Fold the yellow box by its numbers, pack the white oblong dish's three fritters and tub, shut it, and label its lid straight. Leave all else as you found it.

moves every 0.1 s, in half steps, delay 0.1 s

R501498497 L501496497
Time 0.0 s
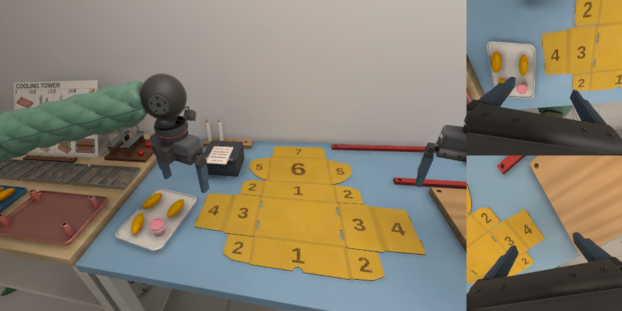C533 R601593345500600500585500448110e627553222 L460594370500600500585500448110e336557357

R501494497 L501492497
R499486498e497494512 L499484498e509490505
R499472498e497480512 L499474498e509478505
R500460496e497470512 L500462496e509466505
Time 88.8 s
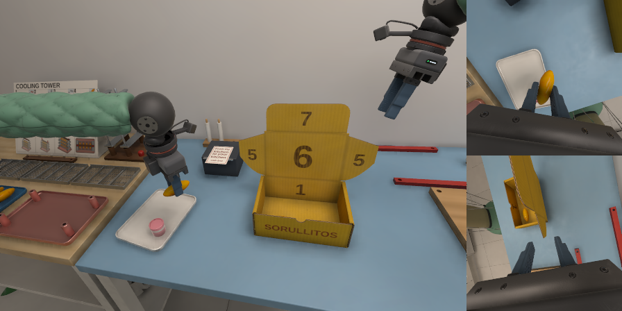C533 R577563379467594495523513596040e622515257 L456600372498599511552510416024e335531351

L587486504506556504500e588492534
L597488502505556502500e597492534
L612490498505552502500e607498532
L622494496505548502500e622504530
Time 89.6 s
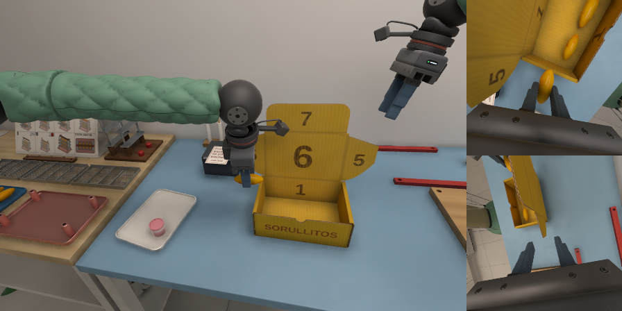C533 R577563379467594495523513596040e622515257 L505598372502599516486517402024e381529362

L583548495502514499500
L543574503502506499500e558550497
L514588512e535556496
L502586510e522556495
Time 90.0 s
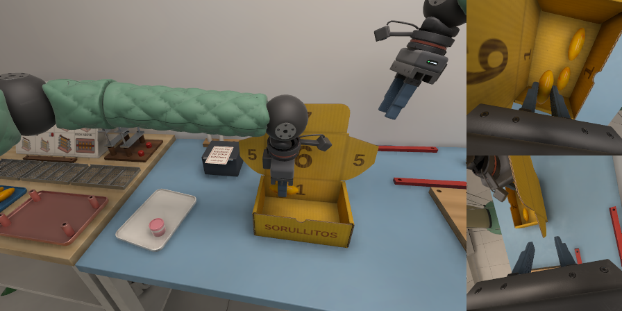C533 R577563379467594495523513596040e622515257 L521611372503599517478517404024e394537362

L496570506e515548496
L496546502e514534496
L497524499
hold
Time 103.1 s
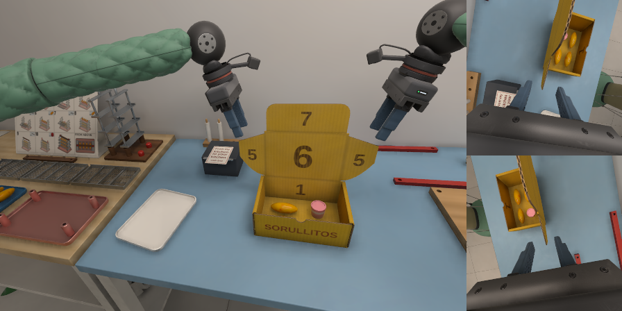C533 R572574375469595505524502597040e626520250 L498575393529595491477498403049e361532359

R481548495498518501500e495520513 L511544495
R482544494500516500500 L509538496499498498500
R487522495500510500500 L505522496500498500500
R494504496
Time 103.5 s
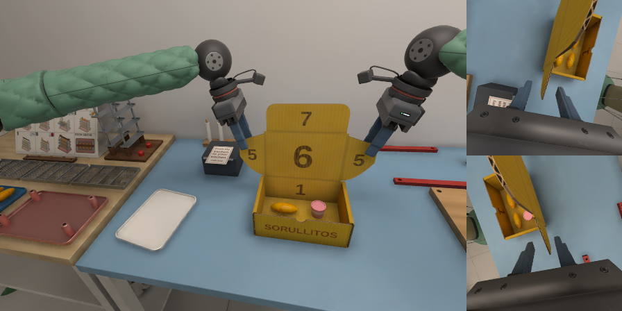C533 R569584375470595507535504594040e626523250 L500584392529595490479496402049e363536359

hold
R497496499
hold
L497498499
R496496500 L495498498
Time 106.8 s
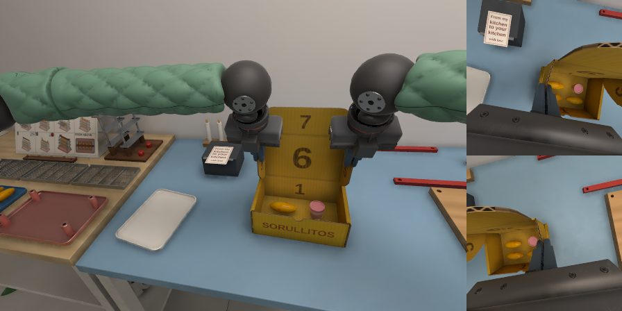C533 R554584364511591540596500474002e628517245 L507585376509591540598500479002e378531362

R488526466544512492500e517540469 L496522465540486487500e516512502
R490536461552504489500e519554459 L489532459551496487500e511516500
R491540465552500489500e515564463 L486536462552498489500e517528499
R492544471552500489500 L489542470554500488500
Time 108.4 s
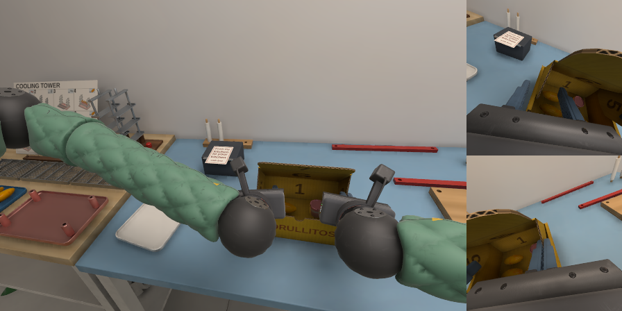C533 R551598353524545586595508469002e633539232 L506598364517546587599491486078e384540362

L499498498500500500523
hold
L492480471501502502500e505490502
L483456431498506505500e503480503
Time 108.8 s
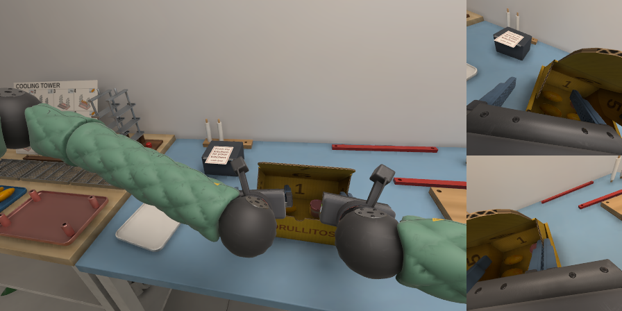C533 R551598353524545586595508469002e633539232 L506598364517546587599492486109e385539362

L482442423492518512500e490460502
L485440445486534523500e466434502
L488448466483544531500e445426498
Re498500505 L492448477481546532500e445422493
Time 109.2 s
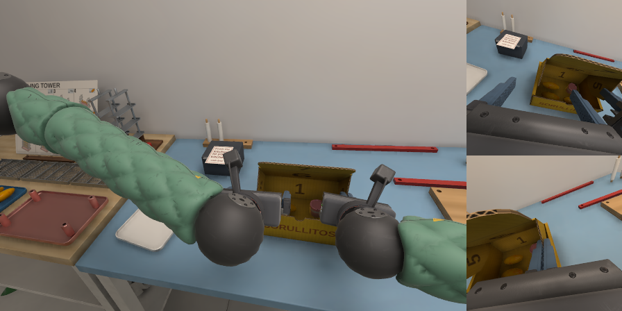C533 R551598353524545586595508469002e633539232 L503587350526554580595503468109e378525362

L500450485479548533500e452424490
L508450492479546533500e463428490
R499500498501500502500 L514458503479546533500e477438488
R499500498 L523456514481548532500e488438488
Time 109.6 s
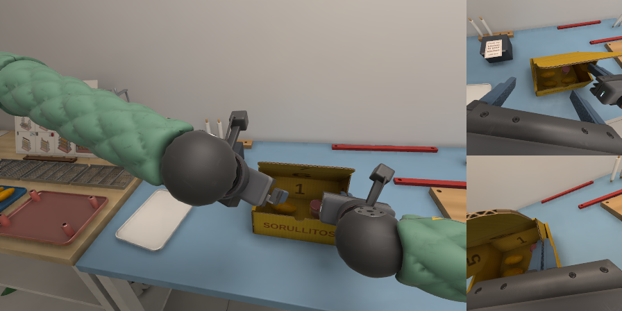C533 R551598353524545586595508469002e633539231 L504577347534573559575517436109e370509359

L528458519481546532500
L528458520481546532500
L528458520479548533500
L528462520479548533500
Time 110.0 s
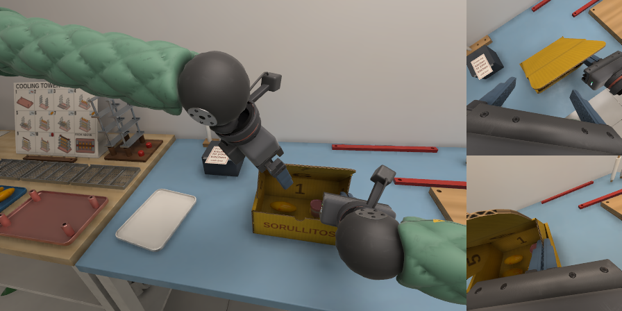C533 R551598353524545586595509469002e633539231 L510568352531588536542521412109e372497357

L534472524482546534500
L545488529482548534500
L555504531481548532500
L558514534481546532500
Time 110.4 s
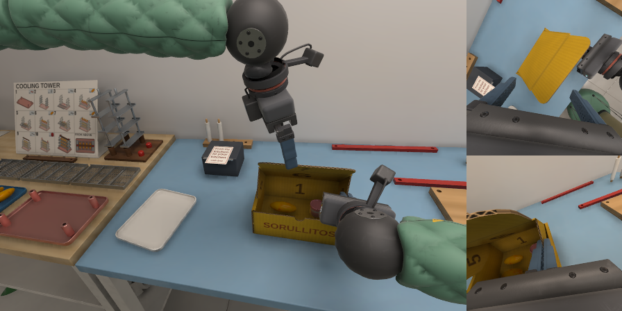C533 R551598353524545586595509469002e633539231 L519564358516598513504512401109e388497358

L549526529485538526500
L532538519490526517500e581532500
L513532510498514510500
hold
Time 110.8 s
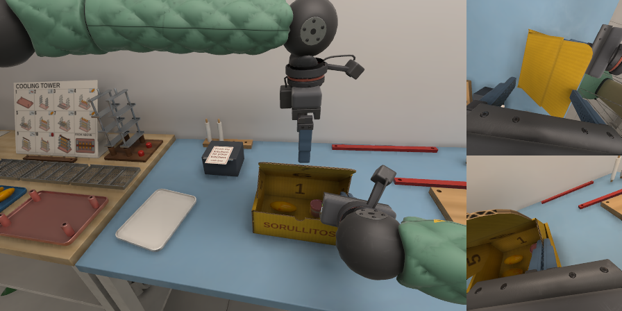C533 R551598353524544586595509469002e633539232 L529571364500600500478500402109e403501358

L497498499
L497496499500500500500
hold
R498498496498500501514
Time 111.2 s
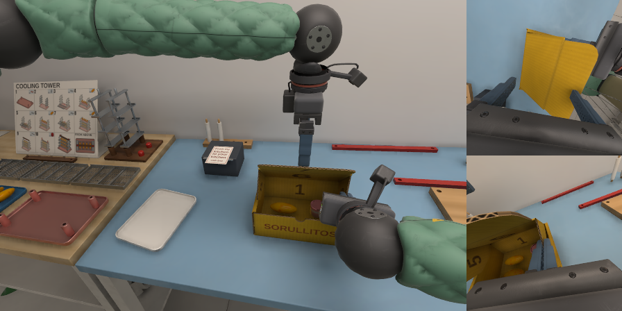C533 R551598353524545586595509469002e633539232 L529572364499600500477500403109e404502358

hold
hold
hold
hold
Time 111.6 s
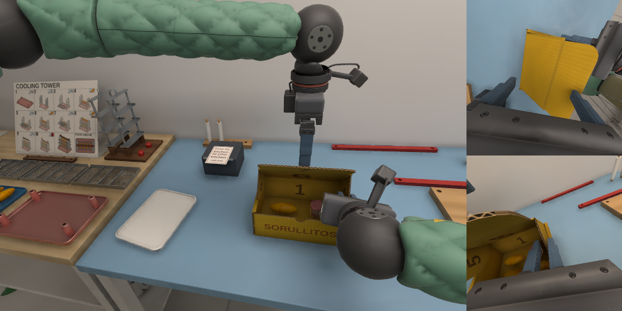C533 R551598353524545586595509469016e633539231 L530572364499600500477500403109e404501358

R491486478
R483468444e506490478
R501466432497494499500e517478443
R539478444491488499500
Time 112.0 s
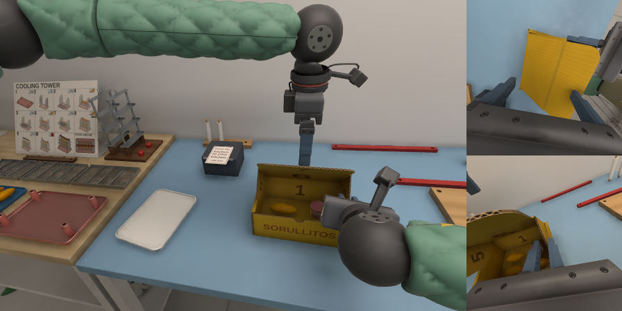C533 R549594346523546586595509470016e636536224 L529572364499600500477500403109e404501358

R569490457488484498500
R580496468487480499500 L499498498
R567500493480474498500 L498504494
R542502528472464497500e503458481 L493514488e512514502
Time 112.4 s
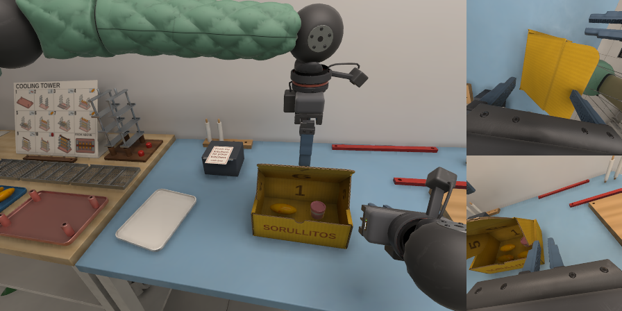C533 R565593337512554583598506482016e640531200 L530572364499600500477500403109e404502358

R524500551468458496500 L491522484e508520503
R520498552471460497500 L490524482
R519498544473462498500 L492520482
R518498538472462497500 L494518481
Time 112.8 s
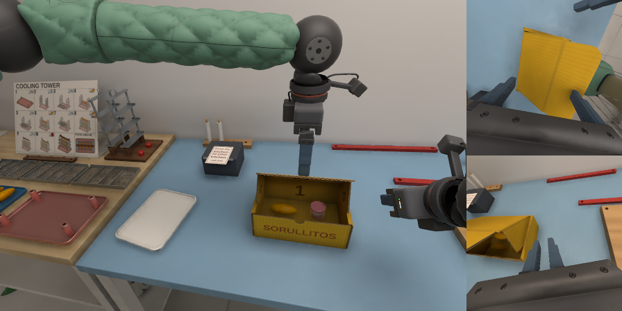C533 R571594348491571570599502511016e639520206 L528577361499600500477500403109e403504359

R517498539472464497500 L494518481
R512500543471462497500 L493522483
R505504548466456497500 L493524483
R493504551466452497500 L493528483
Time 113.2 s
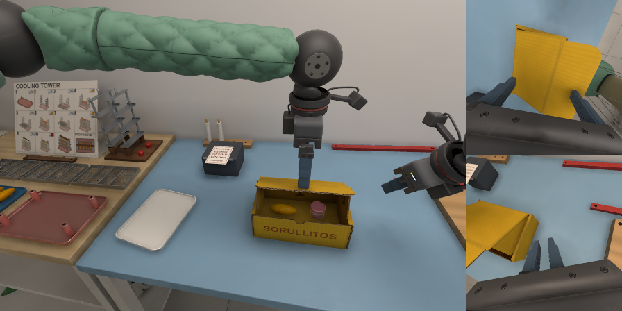C533 R575595357475584548592506538016e635513221 L528582357499600500477500403109e403507360

R482504554463450496500 L493530483e512520502
R475506552463452496500 L494528485e512520502
R467506551464452498500 L494528485e512520502
R464508548466452497500 L494530485
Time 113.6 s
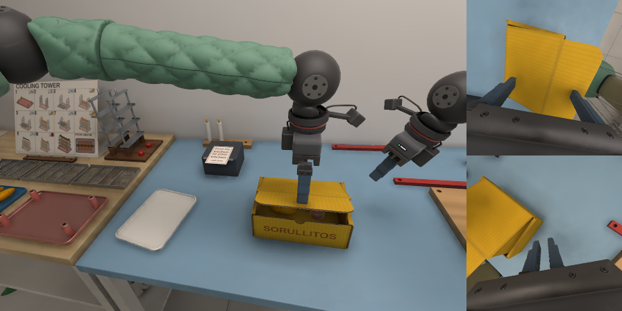C533 R572597369466593513573518566016e626512248 L527588354499600500477500403109e403509360

R460506550465450495500e412512655 L496532485
R457504547463452496500 L494532487
R449500533463452496500 L496530491
R436498512465452495500 L496530491
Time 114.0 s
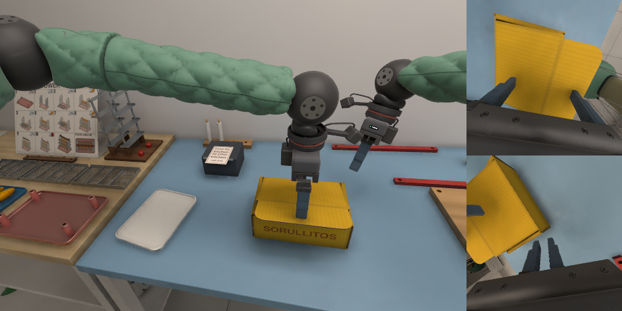C533 R563599380469592475546537580016e608513277 L526596352499600500477500403109e403513360

R415492489465452495500e402514605 L498532490
R408498474470458496500e413512585 L497532493
R420514482481472497500e429522567 L497532493
R446528495492488497500 L498528494
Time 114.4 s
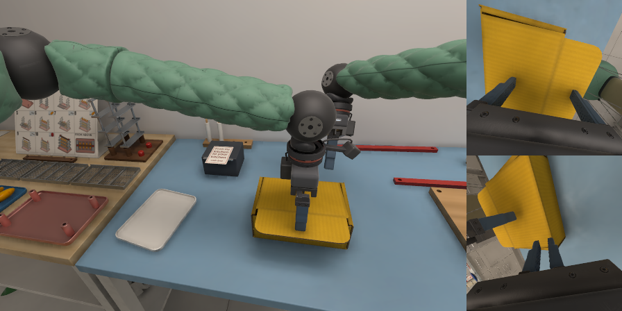C533 R546599378485583446520556581016e592514293 L526603350499600500477500403109e405517361

R474518500
R493504499500500500500 L499502498
hold
R497496497 L497498499
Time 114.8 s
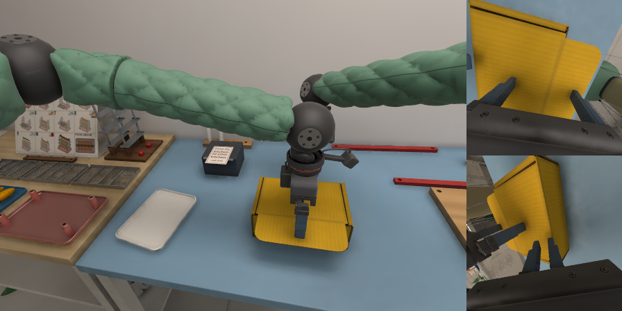C533 R541603378487582444518557580016e590516295 L526607350499600500477500403109e405518361

hold
R497496499500500500484
R496498495
R492500491
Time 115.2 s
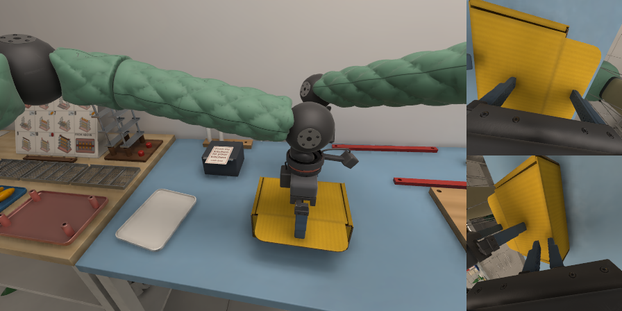C533 R541602378487582444518557580001e590516295 L526607350499600500477500403109e405518361

R492506491500502500500
R496514495
R499522498
R499528498
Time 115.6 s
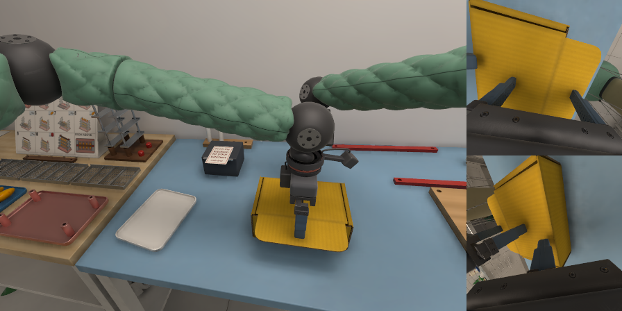C533 R540605377486582444519557580000e590518295 L526607350499600500477500403109e405518361

R497520499 L495502493509500496500
L490506487523502492500
L492512491531502491500e506482498
L497514499534500492500
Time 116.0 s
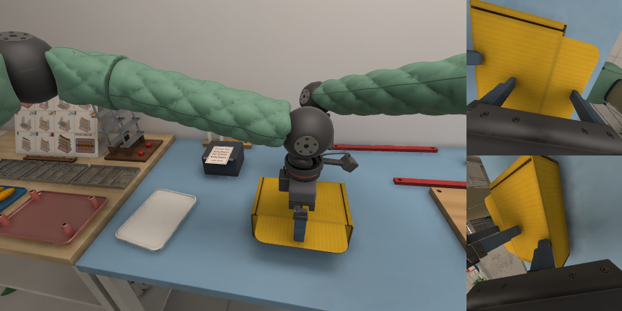C533 R540607377486582444519558580000e590519295 L525608348503599511477511403108e404515361

L501516506534500492500
L500518511534500492500
L499514513528500494500
L500510511522500495500
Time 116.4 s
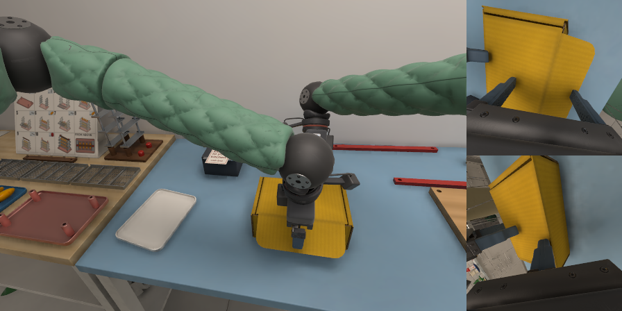C533 R540607377486581444519558579000e590520295 L525611350508594534478535409108e408512360

L497504497510500498500
L492498475498500501500e506502499
L487494460494500501500e504498498
L486488452
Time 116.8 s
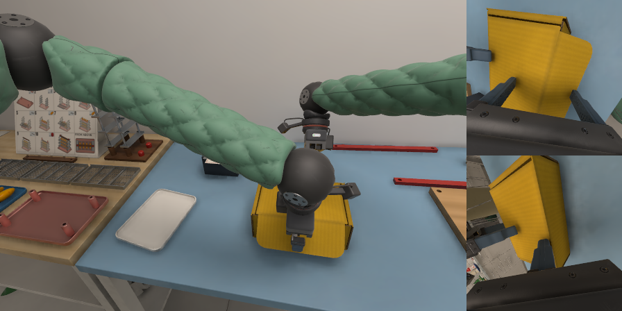C533 R540607377486581443519558579000e589520295 L524611347509592537478538410108e409510359

L489490463
hold
hold
hold
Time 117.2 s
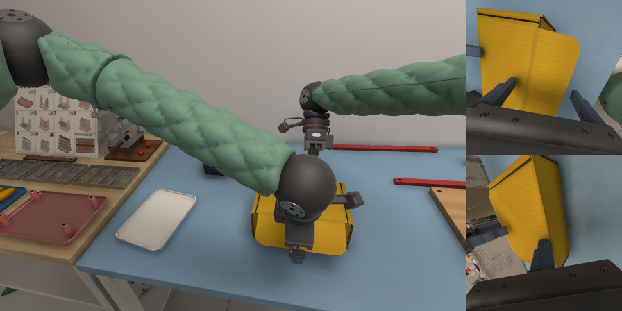C533 R540607377486581444519558579000e590520295 L523610341509593537478538410109e409510359

L503490518
L509480537
L511472545504500500500
L512466547508500499500
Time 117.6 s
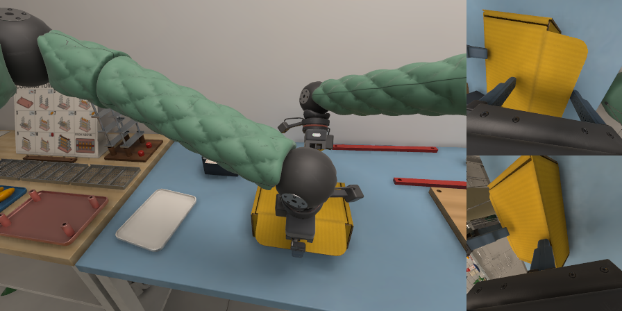C533 R540607378486582444519558580000e589519295 L524608346509593537478538410110e408509359

L512466549502500499500e496490500
L510472550494500501500e494498501
L510480550492500501500e494508502
L511490545492500501500e499516503
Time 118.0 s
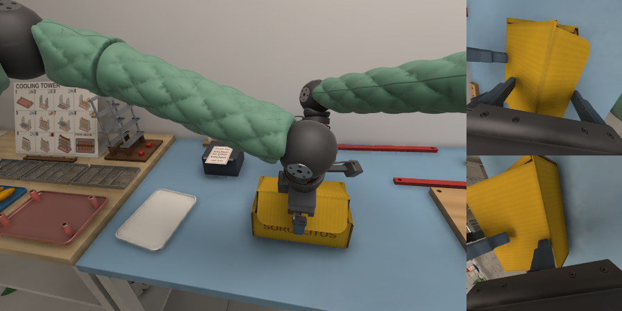C533 R540606378486582444519557580000e589519295 L527602356508593535477536410109e407507359

L507500532484498503500
L502510514476498504500
L501512506470500506500
L499512503470500506500
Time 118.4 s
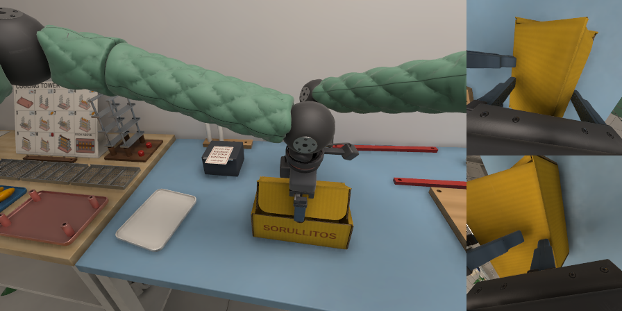C533 R540606378486581444519558579000e589519296 L528603361505598522476522405109e406512360

L498512501470500506500
L497516499472500506500
L497518497480500504500e512534502
hold
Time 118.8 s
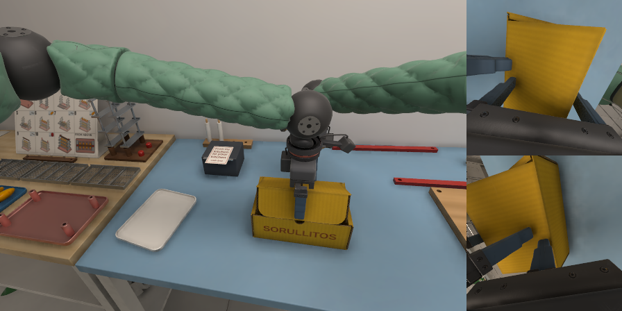C533 R540606378486582444519558580000e589519296 L528604361502600504476504403109e406516360

L496522495493500503500
hold
hold
L497512499504500500500
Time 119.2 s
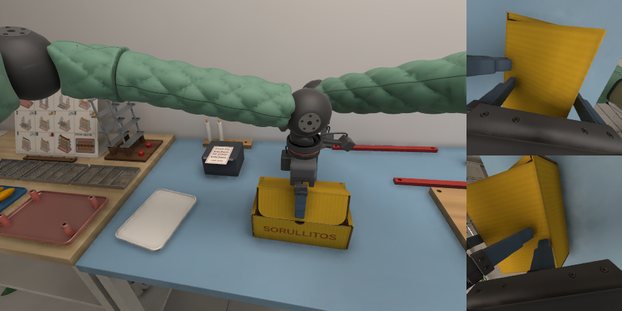C533 R540606378486582444519558579000e589519296 L528604361501600504476504403109e406516360

L498504501516500497500
L498498505515500496500
L499498507509500496500
L498500505502498499500
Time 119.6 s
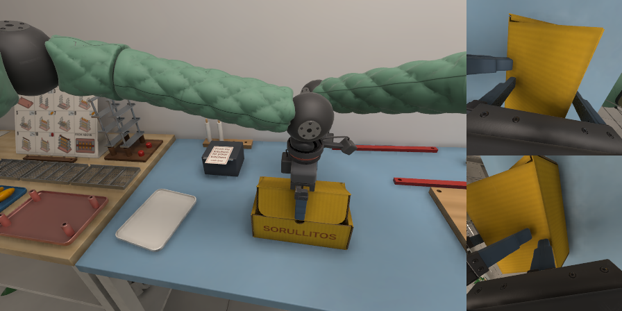C533 R540606378486581444519558579000e589519296 L529604362503599513476513404109e406513360

L497502503493500503500
L498504501488500503500
L497506499487500501500
L497506497486500502500
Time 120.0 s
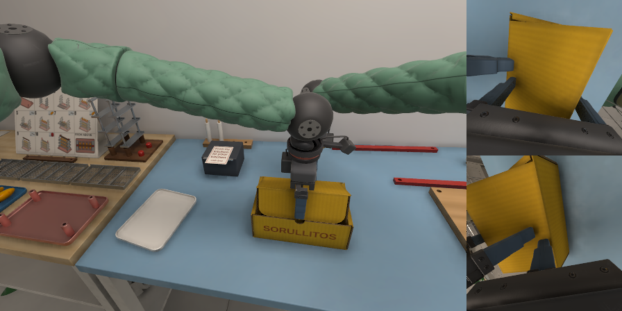C533 R540606378486582444519558579000e589519296 L529605362502600508476508403109e406516360

L496510495486500504500e509522501
L495512493491500504500
L495506493
hold
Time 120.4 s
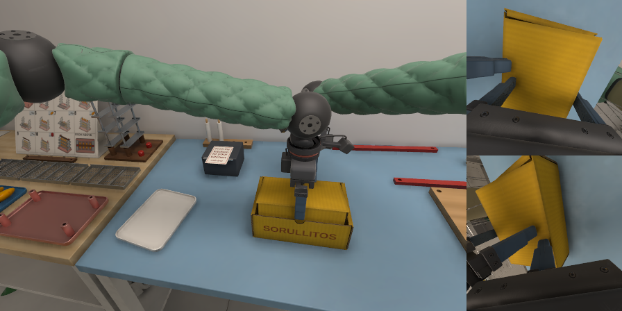C533 R540607377486582444519558579000e590519295 L529606362500600501476501403109e407517360

hold
hold
L491468473504498498500
L486438447508498499500
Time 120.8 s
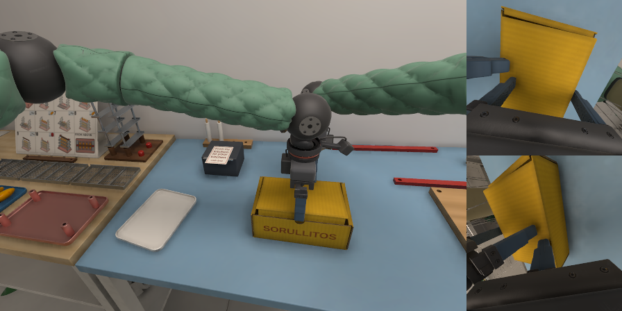C533 R540607377486582444519558579000e590519295 L528606361500600501477501403109e406516360

L481432425e488458497
L479456415498500501500e495480498
L481494425494500501500e498506501
L486532443492500501500e508530503
